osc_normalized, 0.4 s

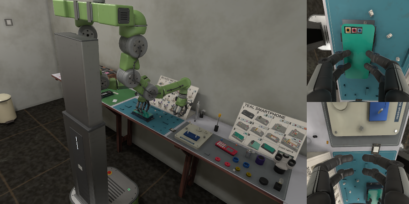R 485 -300 100, 0 1 -100, -100 0 0, 18, tips 19 -17 131, 18 17 131, -18 17 130, -18 -17 131. L 399 -10 52, 0 -1 -100, 100 0 0, 35, tips 18 26 146, 18 -25 146, -18 -25 146, -18 24 146. Base. Camera -614 -896 807, 71 55 -45, 64 -77 7

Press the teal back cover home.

[0.000, 0.000, 0.000, 0.000, 0.000, 0.000, 0.71, 0.000, 0.000, 0.000, 0.000, 0.000, 0.000, 0.000, 0.000, 0.000, 0.000, 0.000, 0.000, -0.002, -0.001, -0.023, 0.000, 0.000, 0.000, 0.39, 0.000, 0.000, 0.000, 0.000, 0.000, 0.000, 0.000, 0.000, 0.000, 0.000, 0.000, 0.000, 0.000, 0.000, 0.000]
